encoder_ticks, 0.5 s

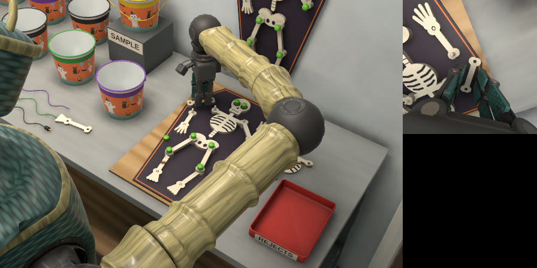R joints 98 4 77 76 101 80 102, 784 213 37, 0 0 -100, 53 85 0, 28. Torso joints 511. Camera -102 -589 1057, 53 47 -70, 70 -71 5
3166,2090,2923,2908,3198,2960,3206,28,511

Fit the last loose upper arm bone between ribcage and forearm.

3160,2090,2918,2910,3194,2953,3205,28,511
